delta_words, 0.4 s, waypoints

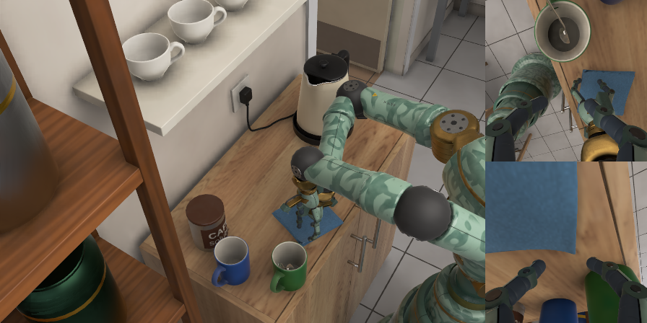R 67 1086 756, -26 95 -16, 53 0 -85, 33, tips 0 -22 96, 0 22 97. L 66 942 692, 0 100 0, -54 0 84, 29, tips 0 20 96, 0 -20 96. Camera 1130, -6 74 68, 100 8 0

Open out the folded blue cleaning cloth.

R right 1 down 30 open 1t500500500i500500500 L right 0 open 1t500500500i500500500
